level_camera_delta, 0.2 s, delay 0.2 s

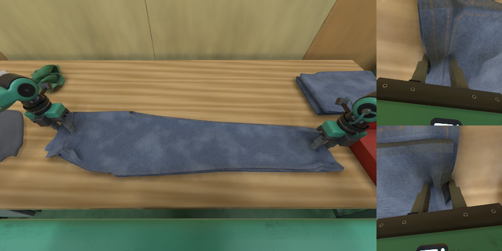R 474 520 307, -9 100 0, 100 9 -1, 34. L -476 520 385, 9 100 0, 100 -9 0, 36. Base. Head 0 52. Camera 1335, 0 79 61, 100 0 0

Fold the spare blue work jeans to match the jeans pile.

R496504500500500500495 L505506500499500501496 B500500500 E500500
